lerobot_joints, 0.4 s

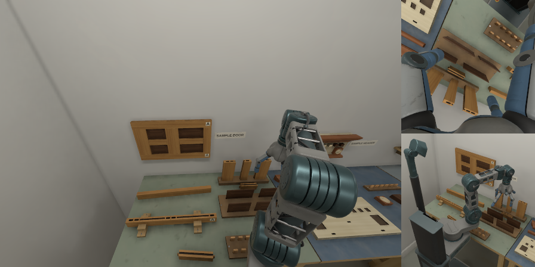R joints 27 1 -11 106 0 86 -105, 446 -202 316, -1 0 -100, 22 97 0, 129, tips 0 -73 158, 124 0 138, 0 75 158, -124 0 138. Torso joints 589. Base. Camera 30 158 784, 85 -5 -52, -5 -100 0
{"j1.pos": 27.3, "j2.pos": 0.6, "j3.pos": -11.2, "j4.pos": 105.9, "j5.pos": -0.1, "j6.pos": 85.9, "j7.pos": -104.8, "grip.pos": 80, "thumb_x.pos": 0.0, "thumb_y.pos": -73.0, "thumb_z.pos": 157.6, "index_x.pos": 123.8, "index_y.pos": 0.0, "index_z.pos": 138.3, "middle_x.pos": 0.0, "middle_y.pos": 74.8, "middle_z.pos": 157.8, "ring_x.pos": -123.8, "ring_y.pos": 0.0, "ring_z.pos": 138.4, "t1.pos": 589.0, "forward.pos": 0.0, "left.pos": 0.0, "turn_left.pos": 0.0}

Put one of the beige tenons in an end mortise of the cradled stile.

{"j1.pos": 23.7, "j2.pos": 4.5, "j3.pos": -12.8, "j4.pos": 117.1, "j5.pos": 0.5, "j6.pos": 75.8, "j7.pos": -88.9, "grip.pos": 60, "thumb_x.pos": 0.0, "thumb_y.pos": -54.6, "thumb_z.pos": 157.7, "index_x.pos": 124.3, "index_y.pos": 0.0, "index_z.pos": 138.2, "middle_x.pos": 0.0, "middle_y.pos": 57.5, "middle_z.pos": 157.9, "ring_x.pos": -124.3, "ring_y.pos": 0.0, "ring_z.pos": 138.3, "t1.pos": 589.0, "forward.pos": 0.0, "left.pos": 0.0, "turn_left.pos": 0.0}
